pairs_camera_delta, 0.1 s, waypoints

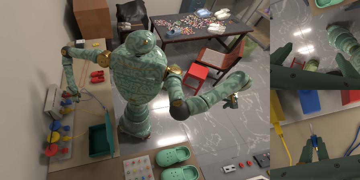R -554 106 1210, -14 57 81, -20 -82 54, 13. L 458 78 725, -1 56 83, -95 -27 17, 110. Base. Camera 1943, 1 -57 -82

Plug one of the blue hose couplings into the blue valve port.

R: position x=-15 y=-1 z=+7 rotation rx=-0.3 ry=-0.2 rz=-0.7 grip=-13 | L: position x=+0 y=+0 z=+0 rotation rx=-0.2 ry=+0.0 rz=+0.1 | base forward=+0 left=+0 turn_left=+0.0
